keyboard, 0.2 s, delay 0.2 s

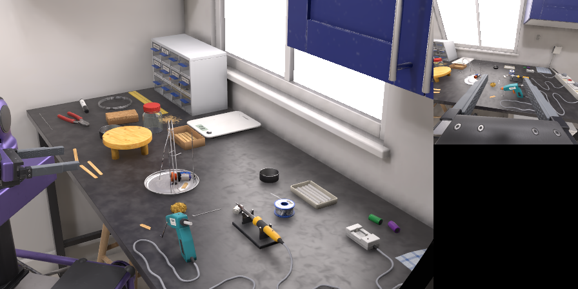R -329 524 1149, 83 15 53, 54 0 -84, 80. Camera 792, -1 40 92, 100 2 0

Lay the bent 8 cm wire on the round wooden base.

> d22 f15 w18 k4 e1 j7 x3
